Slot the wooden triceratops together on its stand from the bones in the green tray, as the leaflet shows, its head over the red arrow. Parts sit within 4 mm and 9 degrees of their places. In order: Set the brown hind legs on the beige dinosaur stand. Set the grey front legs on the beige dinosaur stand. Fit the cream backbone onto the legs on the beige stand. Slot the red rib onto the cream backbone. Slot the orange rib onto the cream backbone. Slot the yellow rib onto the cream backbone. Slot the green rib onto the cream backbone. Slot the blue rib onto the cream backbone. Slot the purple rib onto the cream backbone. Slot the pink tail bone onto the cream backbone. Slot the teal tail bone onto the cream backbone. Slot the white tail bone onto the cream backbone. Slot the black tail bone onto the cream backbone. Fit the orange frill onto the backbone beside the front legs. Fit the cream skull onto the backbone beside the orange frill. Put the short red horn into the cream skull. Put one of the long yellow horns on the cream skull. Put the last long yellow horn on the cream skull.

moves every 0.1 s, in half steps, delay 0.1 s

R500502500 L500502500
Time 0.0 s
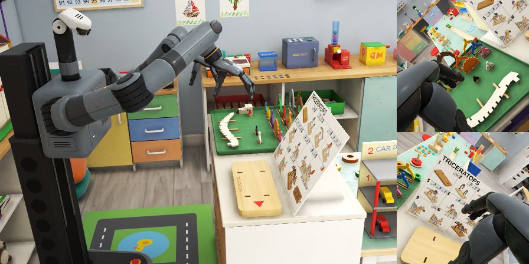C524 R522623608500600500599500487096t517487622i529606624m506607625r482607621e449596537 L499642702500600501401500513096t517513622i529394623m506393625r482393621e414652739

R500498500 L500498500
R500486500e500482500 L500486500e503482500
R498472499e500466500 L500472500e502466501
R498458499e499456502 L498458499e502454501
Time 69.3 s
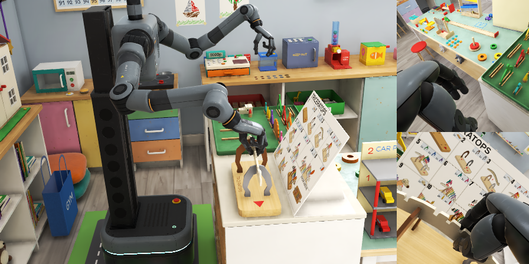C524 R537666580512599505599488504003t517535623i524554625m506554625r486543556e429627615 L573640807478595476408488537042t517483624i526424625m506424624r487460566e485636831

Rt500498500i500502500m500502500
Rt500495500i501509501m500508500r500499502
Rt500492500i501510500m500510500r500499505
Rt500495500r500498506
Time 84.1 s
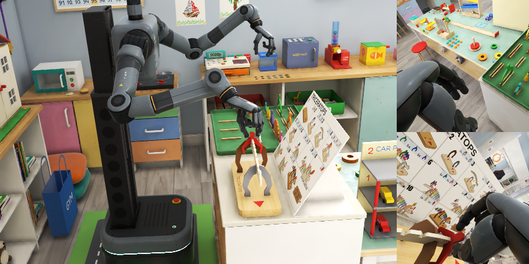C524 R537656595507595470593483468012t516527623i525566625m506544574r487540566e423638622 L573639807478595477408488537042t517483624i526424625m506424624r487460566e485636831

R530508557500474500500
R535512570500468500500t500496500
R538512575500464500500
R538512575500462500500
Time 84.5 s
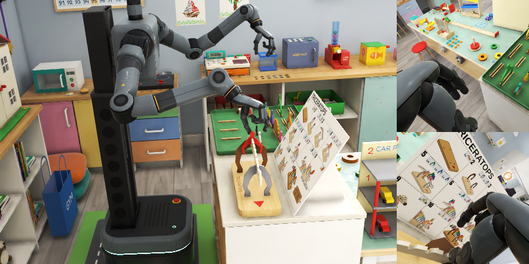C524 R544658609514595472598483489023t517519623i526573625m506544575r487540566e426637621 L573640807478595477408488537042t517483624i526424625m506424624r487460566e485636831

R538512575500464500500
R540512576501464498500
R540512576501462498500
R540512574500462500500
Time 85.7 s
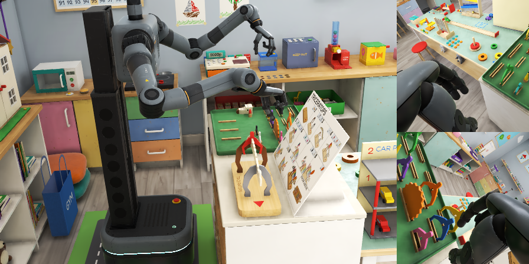C524 R570664659531595490574483565023t517519623i526573625m506544575r487540567e454634622 L573640807478595477408488537042t517483624i526424625m506424624r487460566e485637831

R540510576500464500500
R538510575501464498500
R540512574501464498500
R541512575500462500500
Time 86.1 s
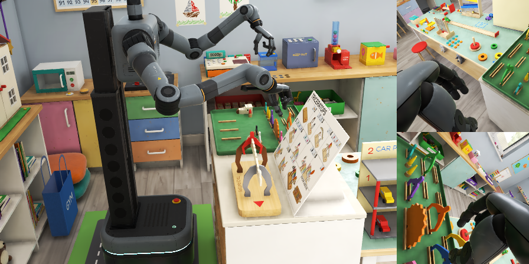C524 R578666674532595498557483581023t517519623i526573625m506544575r487540567e465634627 L573640807478595477408488537042t517483624i526424625m506424624r487460566e485637831

R540512574500464500500
R538510569500466500500
R530508557501472498500
R523504541501480498500
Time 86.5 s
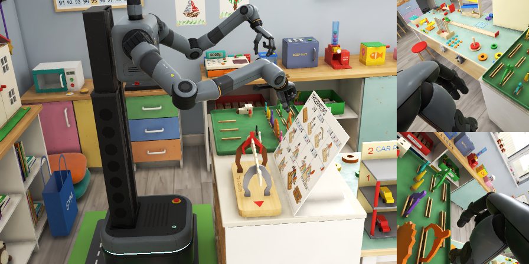C524 R586668690531595506534483593023t517519623i526573625m506544575r487540567e479633637 L573640807478595477408488537042t517483624i526424625m506424624r487460566e485637831

R511504520500490500500
R503502505
hold
hold
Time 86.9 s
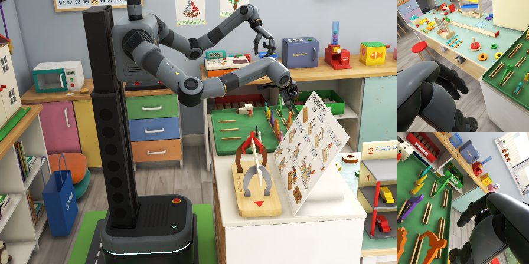C524 R588669694531595509527482595023t517519623i526573625m506544575r487540567e485632642 L573640807478595477408488537042t517483624i526424625m506424624r487460566e485636831

hold
hold
R500520500t500505500i500496500
R500536500499502502500
R500542500t500505500
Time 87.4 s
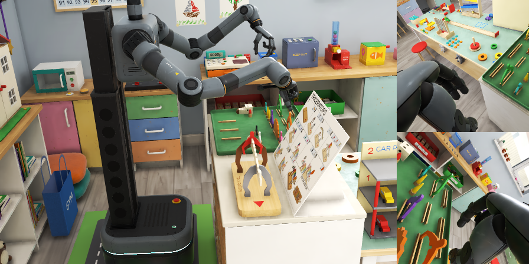C524 R588670694531595509527482595022t517520623i526573625m506544575r487540567e484633642 L573640807478595477408488537042t517483624i526424625m506424624r487460566e485636831

R501536498t500504500i500496500
R500530500t500503500i500496500
R499520502t500503500
R500510500t500503500i500496500
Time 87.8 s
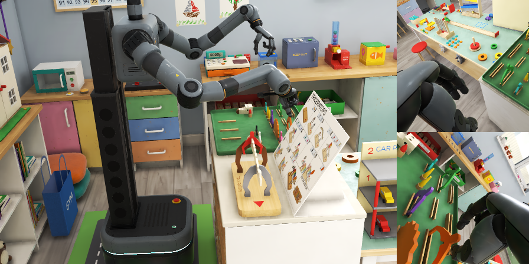C524 R588677694530595508528483594014t517525623i525567625m506544575r487540567e484635644 L573640807478595477408488537042t517483624i526424625m506424624r487460566e485636831

Rt500503500i500496500
R500502500t500504500i500496500
Rt500504500i500496500
Rt500504500i500496500
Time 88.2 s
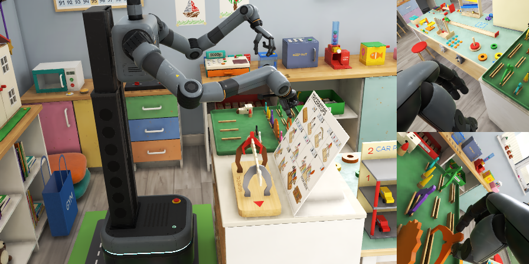C524 R588679694530595508528483594007t517529623i525562625m506544575r487540567e484636644 L573640807478595477408488537042t517483624i526424625m506424624r487460566e485636831

R500500500t500504500i500496500
R500490500t500504500i500496500
R500476500t500501500i500499500
R500462500t500504498i499496498m500500499r500500499
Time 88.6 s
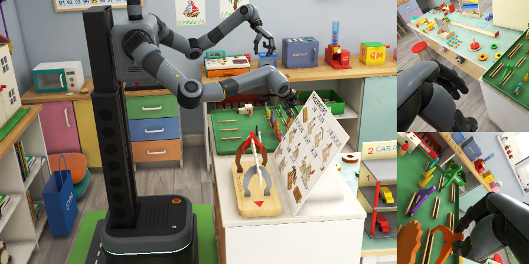C524 R588677694530595508528483594003t517532624i525559625m506544575r487540567e484635644 L573640807478595477408488537042t517483624i526424625m506424624r487460566e485636831

R500456500t501508497i500492496m500500497r500500497
R500456500t501510497i499490496
R500464500i499491497m500500497r500500497
R500482500m500500497r500500497
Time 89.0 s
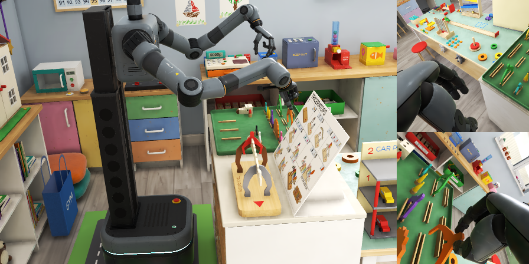C524 R589668694531595508528483594001t516533623i525558624m506544572r487540564e485632642 L573640807478595477408488537042t517483624i526424625m506424624r487460566e485636831

R500496500m500500497r500500497
Rm500500497r500500497
hold
R498500496m500500497r500501497
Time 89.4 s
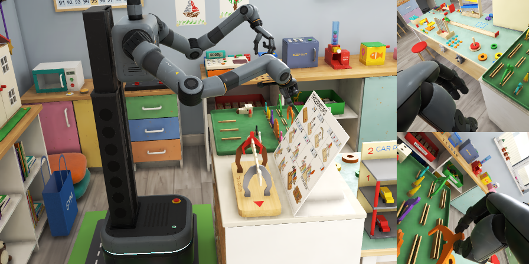C524 R588666694530595508528483594001t516534623i524558624m506544569r487540560e485632642 L573640807478595477408488537042t517483624i526424625m506424624r487460566e485636831

R490494481500508500500
R479486461500518500500
R467478440500528500500t503508498m500500497r500501498
R460470426500534500500
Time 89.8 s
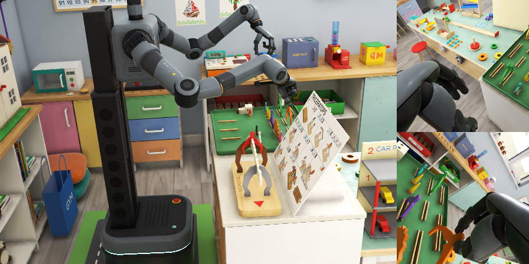C524 R586664688531595505537483591001t516534623i524558624m506544566r487541558e481632638 L573640807478595476408488537042t517483624i526424625m506424624r487460566e485636831

R459468422500536500500
R458468420500536500500
R458470420502536501500
R458470420502536501500
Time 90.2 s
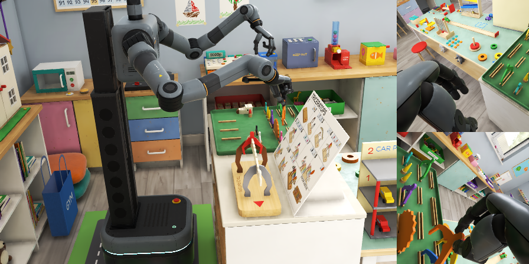C524 R576655668531595496563483576001t517533623i524558624m506544564r487542556e464630624 L573640807478595476408488537042t517483624i526424625m506424624r487460566e485636831

R458468420500538500500
R458468420500538500500
R460468421499536502500
R460468421499536502500
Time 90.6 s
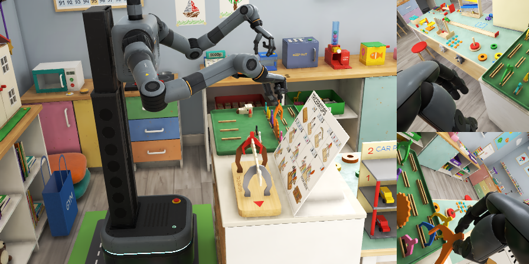C524 R568649652529595489579482558001t517533623i524558624m506544564r487542556e453627618 L573639807478595477408488537042t517483624i526424625m506424624r487460566e485636831

R458468420500538500500
R460470418500538500500
R460468418499538502500
R461468419499538502500
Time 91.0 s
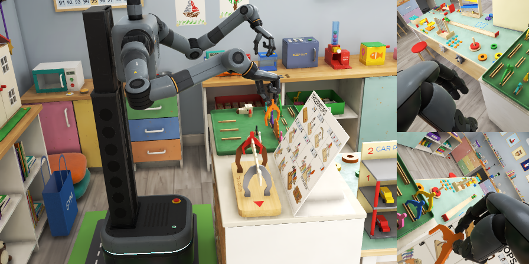C524 R558640632524595480593482531001t517533623i524558624m506544564r487542556e439622614 L573639807478595477408488537042t517483624i526424625m506424624r487460566e485636831

R460470418499538502500
R460470418499538502500
R460468418499538502500
R460468418499536502500
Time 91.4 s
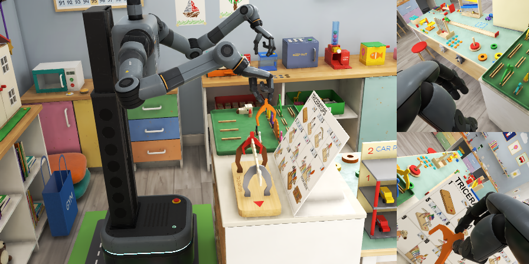C524 R549633614518595474598482503001t517533623i524558624m506544564r487542556e432621613 L573640807478595477408488537042t517483624i526424625m506424624r487460566e485636831

R460470418499538502500
R460474418502538501500
R460486418502536501500
R463506423499534502500
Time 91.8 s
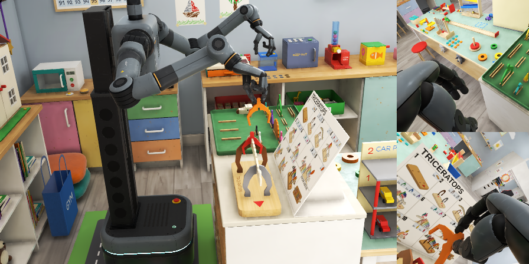C524 R540627597510595471596483477001t517533623i524558624m506544564r487542556e429621613 L573640807478595477408488537042t517483624i526424625m506424624r487460566e485636831

R473534445499526502500e485504503
R483558464499516502500
R492568482499508502500
R497570495
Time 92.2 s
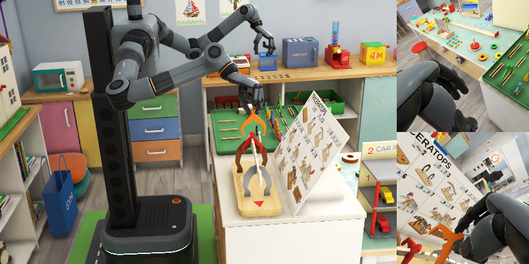C524 R536637588505595470592483464001t517533623i524558624m506544564r487542556e425624615 L573639807478595477408488537042t517483624i526424625m506424624r487460566e485636831

R500562500
R500554500
R500532500
hold
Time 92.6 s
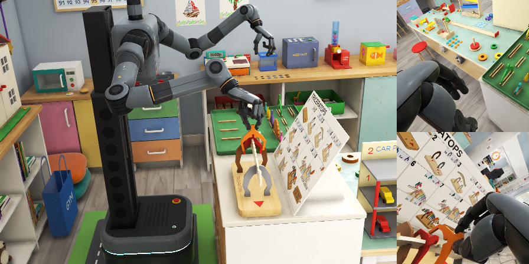C524 R536647588505595469592484464001t517533623i524558624m506544564r487542556e424627616 L573640807478595477408488537042t517483624i526424625m506424624r487460566e485636831

hold
hold
R500506503499496502500
R500510500499494502500
R500514500500494503500
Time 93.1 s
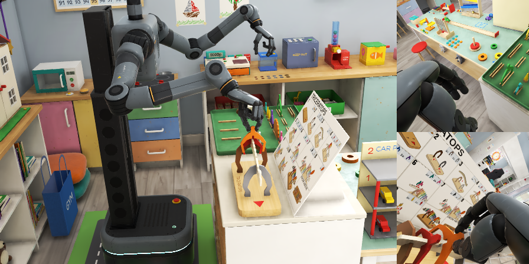C524 R536648588505595469592484465001t517533623i524558624m506544564r487542556e423628616 L573640807478595477408488537042t517483624i526424625m506424624r487460566e485636831

R500516500
R500520500
R500522500
R500524500
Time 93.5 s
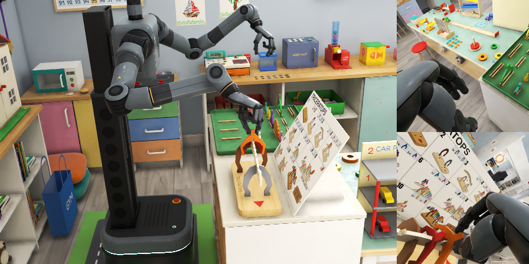C524 R536652588505595469593485467001t517533623i524558624m506544564r487542556e423629617 L573640807478595477408488537042t517483624i526424625m506424624r487460566e485636831

R500524500
R500516500
hold
hold
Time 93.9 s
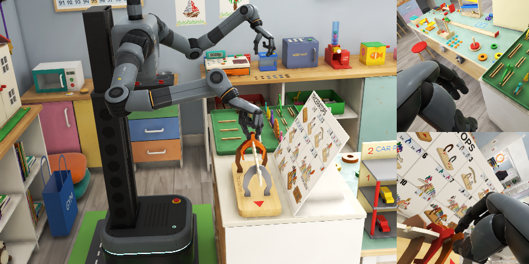C524 R536655588505595469593485467001t517533623i524558624m506544564r487542556e423630617 L573639807478595477408488537042t517483624i526424625m506424624r487460566e485636831

Rt501505499i500496499
Rt499500500i500499500
Rt500499500i500501500
Rt500498500i500501500
Rt501498500i500502500
Rt500497500i500503500
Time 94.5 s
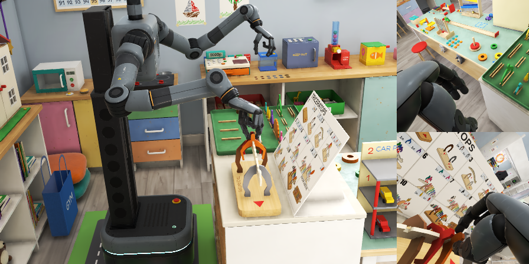C524 R536655588505595469593485467005t516531623i525560625m506544564r487542556e423630617 L573640807478595477408488537042t517483624i526424625m506424624r487460566e485636831

Rt500497500
Rt500498500i500503500m500499504r500499503
Ri500503500m500500506r500499505
Rm500501507r500500507
